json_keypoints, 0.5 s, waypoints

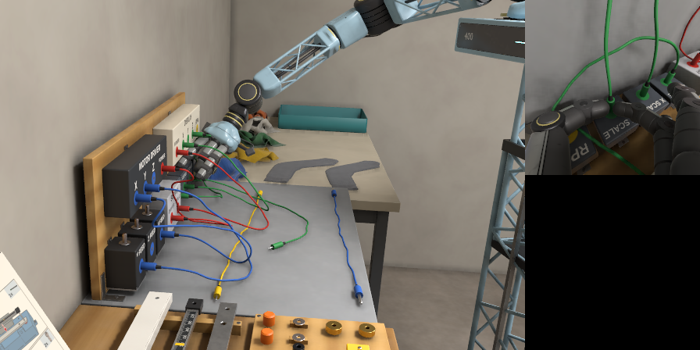R 781 -337 53, 55 34 -76, 23 81 53, 4, tips 0 -17 160, 30 94 177, 0 10 162, -30 95 176. Base. Camera 880 1143 529, -18 -94 -30, -98 18 4
{"arm": {"points": [714.7, -378.6, 144.4, 777.8, -347.0, 46.5, 783.3, -327.6, 59.3], "thumb": [0.0, -16.8, 160.3], "index": [30.3, 94.2, 176.6], "middle": [0.0, 10.4, 161.5], "ring": [-30.3, 94.8, 176.3]}, "base": [0.0, 0.0, 0.000]}

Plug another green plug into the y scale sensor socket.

{"arm": {"points": [713.7, -378.4, 144.1, 777.3, -345.3, 47.4, 781.9, -329.0, 58.1], "thumb": [0.0, -11.8, 154.4], "index": [30.3, 114.2, 165.6], "middle": [0.0, 4.3, 154.6], "ring": [-30.3, 107.8, 169.3]}, "base": [0.1, 0.0, 0.000]}
